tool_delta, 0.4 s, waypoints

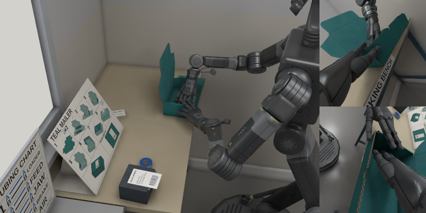R 170 1068 1514, 8 99 15, -47 17 -87, 33, tips 55 104 74, 28 146 93, 7 157 97, -18 145 98, -40 122 85. L 155 1075 1361, -31 83 47, 37 56 -75, 50, tips 70 -88 86, 34 -149 90, 6 -157 97, -15 -110 120, -32 -103 103. Base. Camera 1901, 0 59 81, 100 -1 0

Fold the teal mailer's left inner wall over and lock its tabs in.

R500504496499499498506t501500500i499498502m503510485r500499501 L504501506496500503485t496497500i501504506m500502503r511485492l500500500 B500500499
